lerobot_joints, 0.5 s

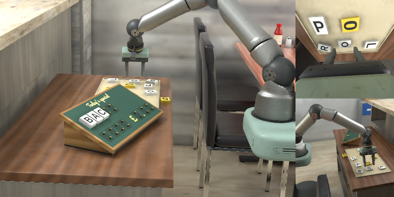R joints 47 46 29 80 -48 56 -94, 574 -375 55, 2 -35 -94, 100 6 0, 56. Torso joints 371. Camera 459 1719 590, 2 -95 -30, -100 -4 3
{"j1.pos": 47.3, "j2.pos": 45.7, "j3.pos": 29.2, "j4.pos": 80.3, "j5.pos": -47.6, "j6.pos": 56.4, "j7.pos": -94.3, "grip.pos": 50, "t1.pos": 371.2}

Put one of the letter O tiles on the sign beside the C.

{"j1.pos": 46.6, "j2.pos": 47.3, "j3.pos": 28.1, "j4.pos": 81.0, "j5.pos": -48.7, "j6.pos": 54.3, "j7.pos": -92.6, "grip.pos": 50, "t1.pos": 371.2}
